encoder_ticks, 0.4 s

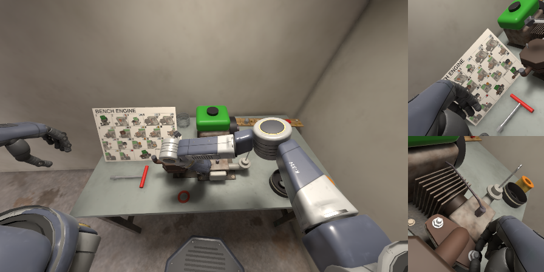R joints -14 82 -103 72 72 -105 161, 424 53 107, 4 10 -99, 31 -95 -8, 4, tips 17 33 106, 18 60 107, 6 44 69, -10 40 62, -21 40 56. L joints 97 69 -33 110 91 -113 -7, 297 437 362, 0 -1 -100, -99 17 0, 35, tips 15 -22 124, 21 -72 126, 4 -72 125, -13 -73 121, -28 -74 110. Torso joints 556. Base. Head 5 47. Camera 112 9 676, 68 5 -73, 8 -100 0
1888,2979,875,2871,2863,858,3881,4,17,33,106,18,60,107,6,44,69,-10,40,62,-21,40,56,3157,2828,1675,3301,3080,764,1965,35,15,-22,124,21,-72,126,4,-72,125,-13,-73,121,-28,-74,110,556,0,0,2048,2101,2583

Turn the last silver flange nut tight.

1969,3047,758,3094,2693,1036,3595,2,18,34,106,18,61,107,6,44,73,-10,40,66,-21,39,59,3156,2830,1676,3300,3081,763,1967,35,15,-21,125,21,-72,126,4,-72,125,-13,-73,121,-29,-74,109,555,0,0,2048,2100,2583
